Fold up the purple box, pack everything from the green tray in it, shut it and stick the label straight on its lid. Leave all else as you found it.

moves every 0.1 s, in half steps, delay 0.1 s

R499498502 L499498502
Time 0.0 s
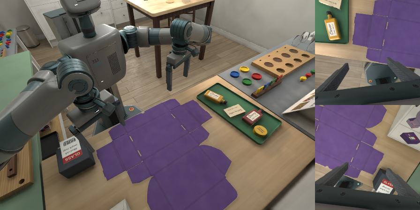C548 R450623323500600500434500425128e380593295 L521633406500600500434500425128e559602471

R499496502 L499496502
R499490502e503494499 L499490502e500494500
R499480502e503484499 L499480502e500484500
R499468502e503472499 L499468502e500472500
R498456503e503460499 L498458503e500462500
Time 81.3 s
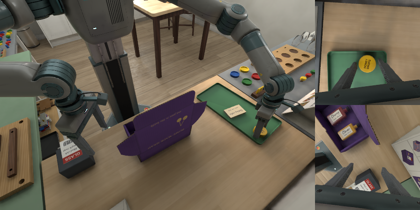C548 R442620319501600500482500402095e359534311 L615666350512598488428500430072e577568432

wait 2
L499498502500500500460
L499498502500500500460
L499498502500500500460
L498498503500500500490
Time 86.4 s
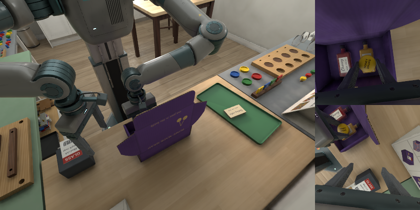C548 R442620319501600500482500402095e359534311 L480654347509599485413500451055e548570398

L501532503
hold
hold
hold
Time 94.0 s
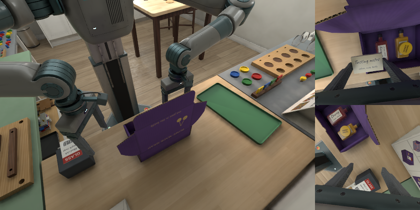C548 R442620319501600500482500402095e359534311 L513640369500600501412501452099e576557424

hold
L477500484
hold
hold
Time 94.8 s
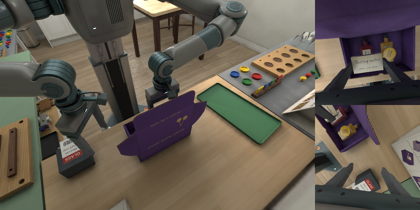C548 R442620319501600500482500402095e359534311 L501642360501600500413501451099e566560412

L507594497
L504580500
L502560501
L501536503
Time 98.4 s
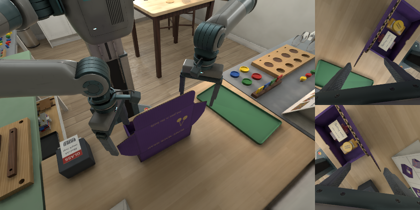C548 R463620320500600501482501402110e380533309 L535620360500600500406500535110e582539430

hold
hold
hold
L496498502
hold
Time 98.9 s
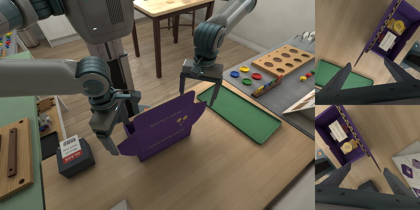C548 R463620320501600500482501402110e380533309 L535620360500600500406500535110e582540430

hold
hold
R499498502500502500460 L499498502500500500460
R499498502500502500460 L499498502500500500460
R499498502500500500460 L499498502500500500460
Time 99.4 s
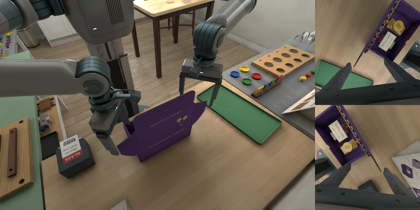C548 R463620320501600500482501402103e380533309 L535620360500600500406500535106e581540430

R501498503500500500460 L497498501500500500460
R499498502500500500460 L497498501500500500460
R500498504500500500466 L497498501500502500463
hold
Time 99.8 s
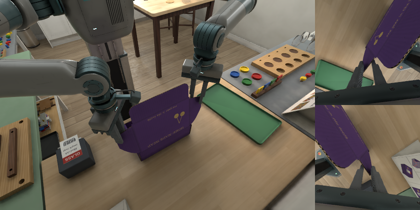C548 R463620320500600500482500402023e380533309 L535620360500600500406500535027e581539430

R493502500 L503500507500500500500
R491502499499508502500 L506500506500492500500
R496502511499538502500 L491500511501460498500
R502502527499572502500 L475500515501426498500
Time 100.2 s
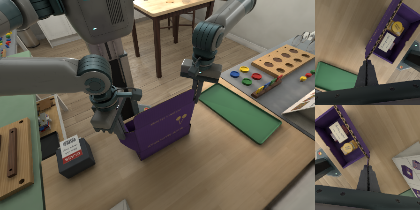C548 R464619321501600501483501401003e381533309 L533619360499600500407500537002e581540429

R511502539499602502500 L460500513501398498500
R520502545499616502500 L451500508501384498500
R529502541502622501500e544508501 L448500497500380500500
R537502536502622501500e553508501 L447500487502380501500
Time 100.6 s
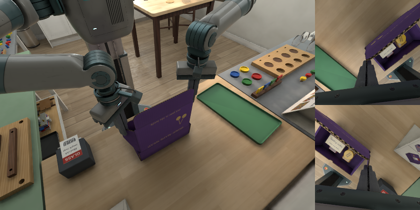C548 R466619326501600499445500416002e384534308 L529619361500600499400500495002e580541428

R541502529502618501500e555508502 L450500479502384501500
R542502523502610501500e554508504 L453500474502394501500
R532502517501578498500 L464500478500424500500
R520502510501546498500
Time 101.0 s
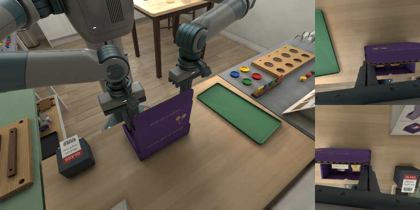C548 R472619330500600499407499464002e392534309 L522619359501600500422501438002e577542422

L484500492499484502500
L488500497
hold
hold
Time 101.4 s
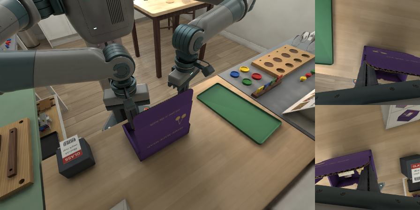C548 R474619331500600499401500483002e394534309 L520619357501600500436500423002e575542420

R500502504503498499538 L491500499502504501538
hold
hold
hold
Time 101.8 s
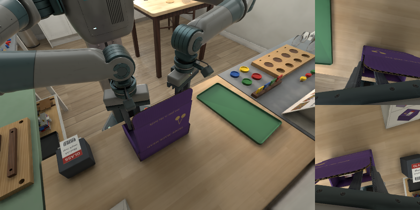C548 R474620331500600499401500483040e394535309 L519620357500600500435501424041e575543419

R499492502500496500500 L500492504499504502500
R489462498500474500500 L508462510497526501500
R480426495498452499500 L517426515497548501500
R480390490495442497500 L519390511495560497500
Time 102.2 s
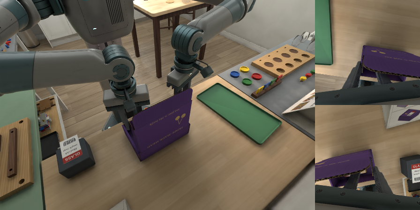C548 R474619331500600500402500480040e394534309 L519619357500600500433500426040e575542420

R490366489490446497500 L513366501492554493500
R510356487487462494500e495416509 L504358486489538491500e496412500
R530358481484478492500e513416513 L500358465486520489500
R549386457480490490500e521430512 L513386436482508487500
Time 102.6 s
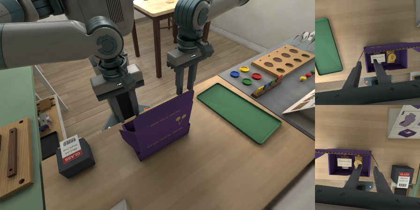C548 R472601329503600496411501454040e389524309 L522601357502600496415500448040e577532423

R561416434478498489500 L528416414479502488500
R549452438484500492500 L530452427
L521476454
L510490480495500497500
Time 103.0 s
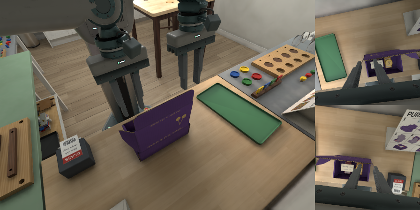C548 R480586321508599487413500450040e392515311 L525586347508599487413500451040e574522420

R504494498
L499496502
hold
hold
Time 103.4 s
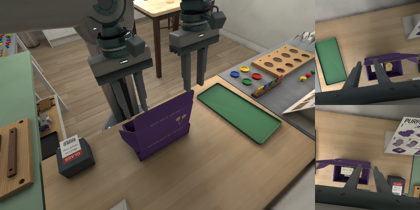C548 R482585319508598485413500450040e393514311 L526585344509598485413500451040e574521420

hold
R498506499500496500500 L497504505500498500500
R498512499500494500500 L493510508500494500500
R498518499 L493516508
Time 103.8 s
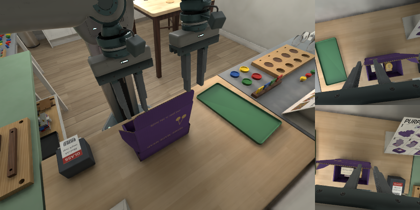C548 R482585319508598485413500450040e393514311 L526585344509598485413500451040e574522420

R500520500 L494520506
R500522500 L498522503
R498520503 L498520503
R493516512 L493516512
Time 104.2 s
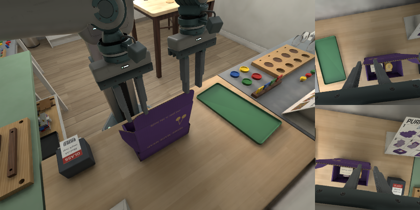C548 R482588318509598485415500448040e393516311 L525588345509598485414500448040e574523419

R486510524 L486510524
R478512536 L478510536
R474516543 L474514543
R471524548500500500500 L471522548
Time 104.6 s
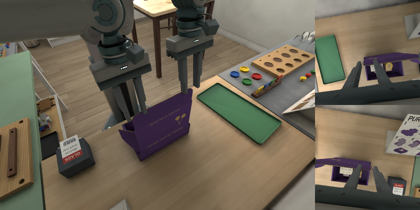C548 R481590321509598485415500448040e392517310 L524590347509598485414500448040e575524420

R467534550 L469532551
R467550550 L469548551
R469562547 L471560548
R476570539e503532495 L476568539
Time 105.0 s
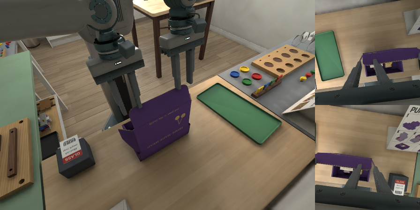C548 R476593329510598485415501448040e390519310 L519593355509598484414500448040e576526422

R479572534 L479570534
R485572526 L485572526
R490572517 L490572517
R497566505 L497566505
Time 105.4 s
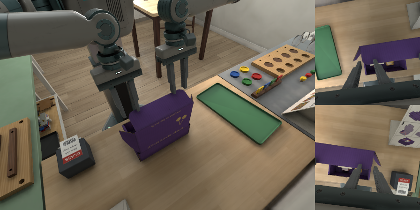C548 R473603333510598485415500448040e390524309 L516603360509598485414500448040e577532422

R502560497 L502560497
R507552488 L507552488
R508546486 L508544486
R507532488 L507532488
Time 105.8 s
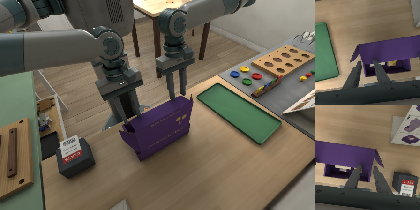C548 R473613334509598485415500448040e391530309 L516613360509598485414500448040e576538421

hold
R501508498
hold
hold
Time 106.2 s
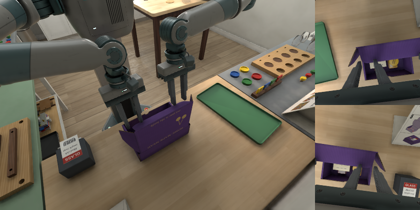C548 R474617332509598485415500448040e392533309 L517617358509598485414500449040e576541421

R479462504 L507460523500498500500e511472516
R455426501502506501500 L519426542502492501500
R429410478506524501500 L550410556502474504500
R413424455510546503500e409456504 L576424560507452509500
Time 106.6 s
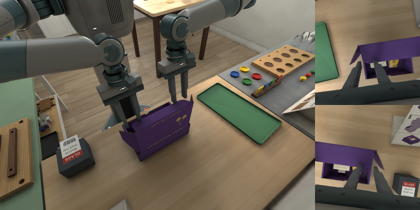C548 R472613332510598485414501448040e389530309 L518613360509598485415500448040e577538423

R424462433514566504500e415482502 L593460540509434512500
R449498418517578503500e445504502 L596496511512422514500
R486538415519582504500e485528498 L584536473511418516500
R521562419519582504500e528540496 L565564446511418516500
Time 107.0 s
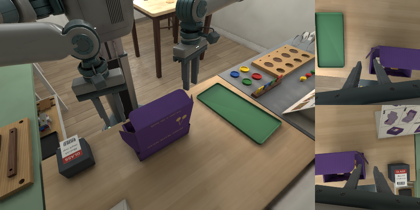C548 R460605324505599489403502474040e376526309 L530604367507599491433498426040e583533434

R556568450517572503500 L520568428511428513500
R581558486512560503500 L479560422508440510500
R584538520507538500500 L446538435504462505500
R573518537503520499500 L434520451e457514428
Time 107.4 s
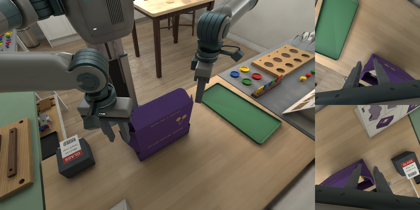C548 R466614314500600498401500514040e382532309 L537614357501600500468500405040e581540429

R552506538 L443506470e468506448
R534500532 L454502484e476500462
R514502532 L466504503
R495506535 L470506519
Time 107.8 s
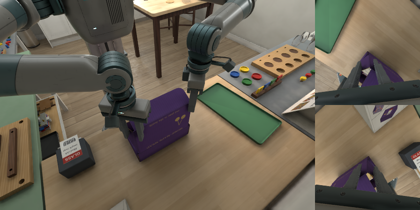C548 R476617319500600500403500523040e393533309 L528617351500600501476501403041e576541420

R480514544 L468514537
R472520551 L466520549
R467530555 L463530554
R467536555 L462538556
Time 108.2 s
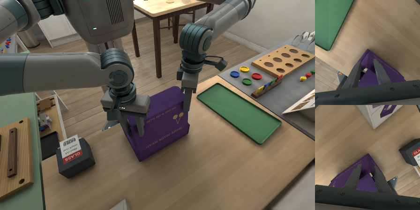C548 R474619324500600500403500523041e392534309 L524618354501600500476500403041e576542421

R466544552 L465546554
R469550547 L469552551502500501500
R473554542 L475556546
R475558534 L480558541
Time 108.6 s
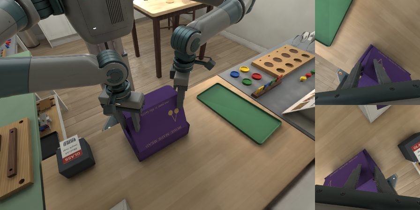C548 R469624332501600499403501523042e390538309 L519624362501600499476500403041e577546423

R478554529 L487556534
R480548525 L490548529
R484534518 L494534522
hold
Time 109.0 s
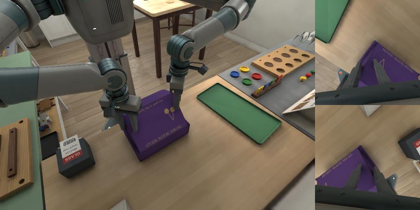C548 R466632336500600499403501523041e388543309 L516632367500600500476500403040e577551425

hold
hold
hold
hold
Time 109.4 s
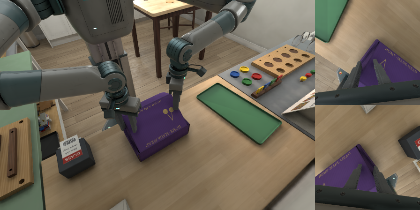C548 R465635338500600500403500523040e388545309 L516635369500600500476500403040e578553426

R499460495499486502500e499468497
R499420490499470502500e499442497
R504390509500456500500e504424498 Le498502496
R503390542500448500500
R495420581500446500500
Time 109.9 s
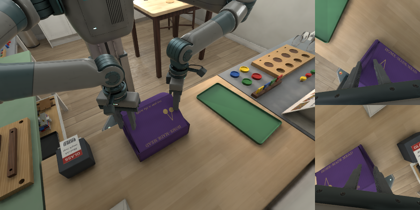C548 R465626337500600500401500512040e388538309 L516635369500600500476500403040e578553426

R487452611500448500500
R478482629500450500500
R472502635500450500500
R471524637502450501500e572520508
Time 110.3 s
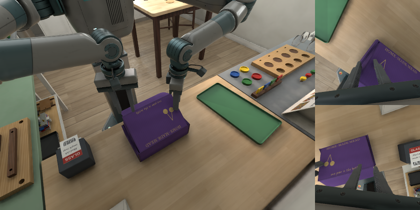C548 R464617350501600499401501484040e392532309 L516635369500600500476500403040e578553425

R473546631502450501500
R478568618502454501500
R482588599502458501500
R496600556500470500500
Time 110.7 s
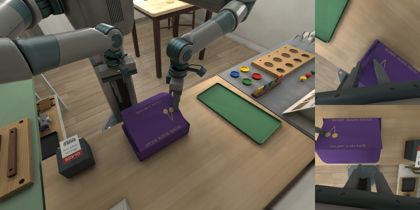C548 R461622370501600499409500459040e404537310 L516635369500600500476500403040e577552425

R511602513
R523576477
R527546458
R530532450e486502496
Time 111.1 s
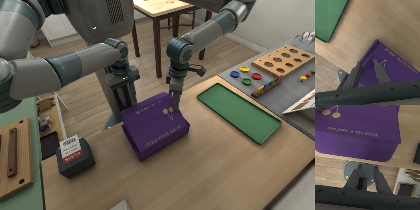C548 R461637376500600500415500448040e410549312 L516635369500600500476500403040e577552426

R531536449
R530546450
R530546455 L497504505
R520536467 L494510506504500500500
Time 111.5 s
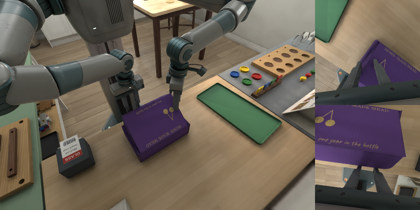C548 R466643368500600500415500447040e408551312 L516634369500600499476500403041e578552426

R510520483 L490518508505500499500
R504508493 L487524511508500498500
R502500497 L486532515511500497500
L486538515513500498500
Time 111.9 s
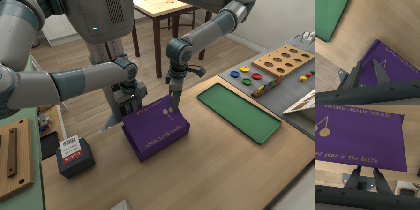C548 R468648364500600500415500447040e407553312 L516635369501600501477501403040e577553425

L489540514513500498500
L491530511511500497500
R499498502500500500500
hold
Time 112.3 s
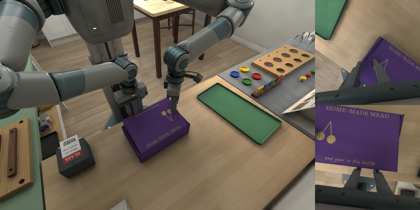C548 R468648364500600500415500447040e407553312 L514641371502600507477507403040e575556422

hold
hold
R484494504511516486500
R467490508522530471500
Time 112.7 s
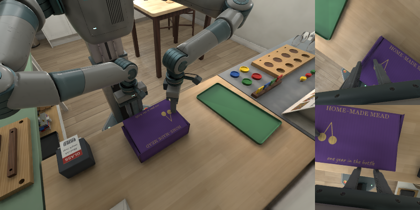C548 R469648364500600500415500447040e407553312 L514642371502600509477509403040e574557421

R452486513533544461500 L495510504505498499500
R447480515539548458500 L492518505511494497500
R450474517545548460500 L492528505514494497500
R453470516550548463500 L492534505514496497500
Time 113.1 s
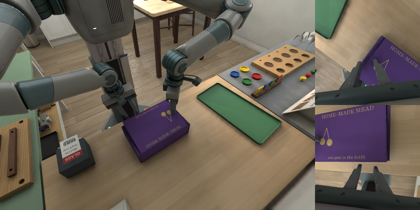C548 R462646366520597514408524468040e385557311 L514643372503599511478512403040e573557420

R455470517557552464500 L495534504511498497500
R455470517560560466500e304512555 L498534503
R454476514565570469500
R454480514569578474500 L499514502
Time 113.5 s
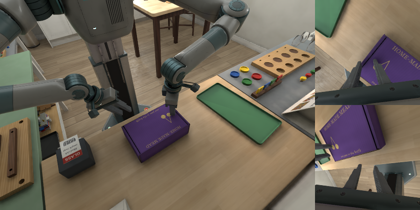C548 R455642368544584531411545504040e354561316 L513648372504598517480518404040e570560417

R453488512573584479500
R454492510578588484500 L499504502499504502500
R456496506581588486500 L501488498498522503500
R458500507582584488500 L501470494494542506500
